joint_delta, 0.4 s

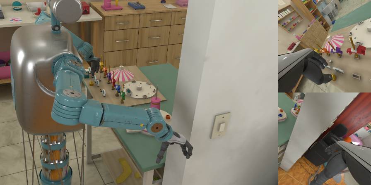R joints 66 111 -77 105 101 -37 -8, 347 -570 265, 0 0 -100, 100 0 0, 96, tips 15 -12 123, 21 106 124, 4 106 125. L joints 18 84 -50 124 24 -72 110, 349 462 115, 1 0 -100, -62 -79 0, 30, tips 15 -24 125, 21 -70 125, 4 -69 125. Torso joints 389. Base. Camera -193 -1385 1084, 37 79 -50, 92 -39 7

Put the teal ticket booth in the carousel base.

L501517528313640497583501t500501500i500500500m500500500 B500500500
